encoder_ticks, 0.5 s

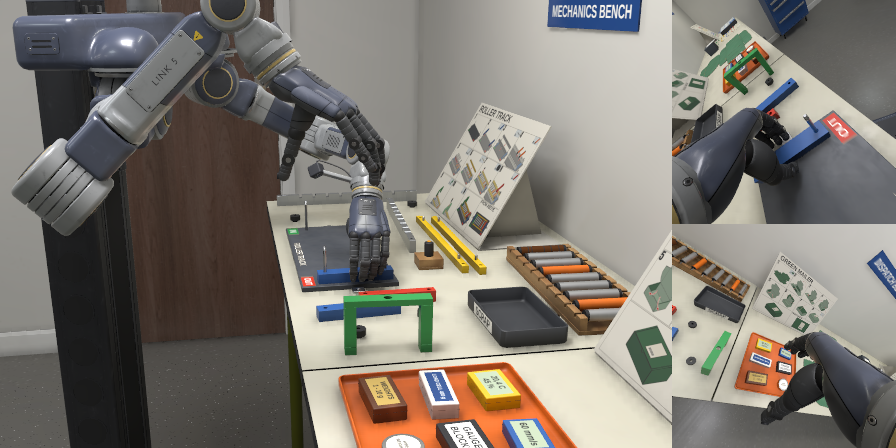R joints 83 81 -46 101 80 -98 10, 419 -418 308, 0 0 -100, 100 0 0, 96, tips 15 -12 123, 21 106 124, 4 106 125, -13 107 122, -28 104 102. L joints 35 61 -91 94 80 -59 -25, 410 -8 31, -9 -2 -100, -17 99 0, 37, tips 15 -20 125, 21 -73 126, 4 -72 125, -12 -72 122, -28 -74 110. Torso joints 566. Base. Camera 546 -1353 511, -12 95 -28, 99 12 -2
2994,2970,1522,3201,2960,931,2163,96,15,-12,123,21,106,124,4,106,125,-13,107,122,-28,104,102,2445,2739,1015,3118,2963,1378,1766,37,15,-20,125,21,-73,126,4,-72,125,-12,-72,122,-28,-74,110,566,0,0,2048

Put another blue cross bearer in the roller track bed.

2994,2970,1522,3201,2960,931,2163,96,15,-12,123,21,106,124,4,106,125,-13,107,122,-28,104,102,2430,2780,1063,3136,2992,1336,1796,46,15,-16,125,21,-78,126,4,-77,125,-12,-77,122,-28,-80,110,566,0,0,2048
